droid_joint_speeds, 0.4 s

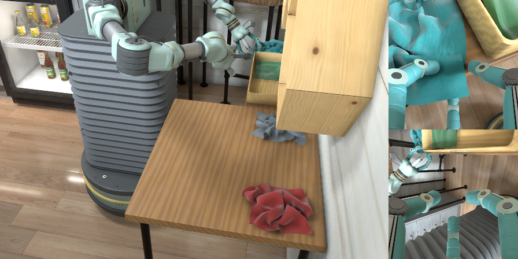R joints 94 58 -102 111 -68 46 -39, 481 -132 159, 12 77 -63, -44 -53 -73, 40, tips 0 -28 147, 24 14 147, -24 14 147. L joints 55 62 -77 113 -156 50 -27, 556 273 8, 66 -25 -71, 2 -94 35, 46, tips 0 32 146, 26 -15 146, -26 -15 146. Torso joints 262. Base. Camera 621 -1411 846, -16 77 -62, 98 21 0

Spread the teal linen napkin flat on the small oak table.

[0.00, 0.00, 0.00, 0.00, 0.00, 0.00, 0.00, 0.71, 0.000, 0.000, 0.000, 0.000, 0.000, 0.000, 0.000, 0.000, 0.000, 0.00, 0.01, 0.00, 0.03, -0.01, 0.02, 0.01, 0.78, 0.000, -0.013, -0.001, -0.014, 0.008, -0.001, 0.014, 0.008, -0.001, 0.000, 0.000, 0.000, 0.000]
